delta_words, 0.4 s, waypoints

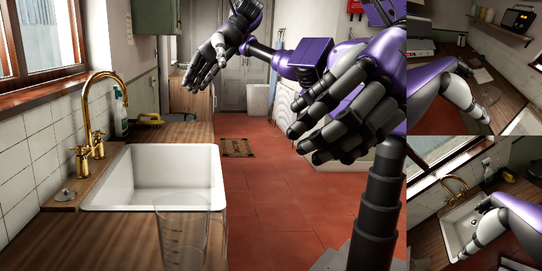R 2 123 1156, -22 65 -73, -67 44 60, 168, tips 26 -19 216, 37 182 218, 7 183 219, -22 184 213, -49 181 180. L 190 143 564, -70 68 22, 26 -5 96, 168, tips 26 18 216, 37 -182 218, 7 -183 219, -22 -184 213, -49 -181 180. Camera 1383, 0 31 95, 100 0 0

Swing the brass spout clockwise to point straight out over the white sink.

R up 1 near 1 tipaway 0t500500500 L left 1 down 101 tipaway 0t500500500
